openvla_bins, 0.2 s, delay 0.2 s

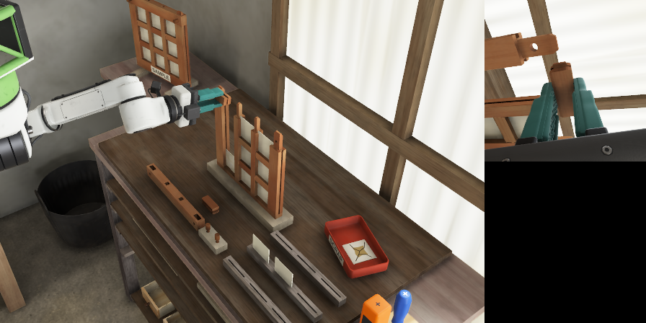R -67 -165 1461, 81 -26 53, 11 -81 -57, 21. Base. Camera 1980, 0 -77 -64

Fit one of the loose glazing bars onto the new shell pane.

132 126 130 131 131 125 47 128 128 128
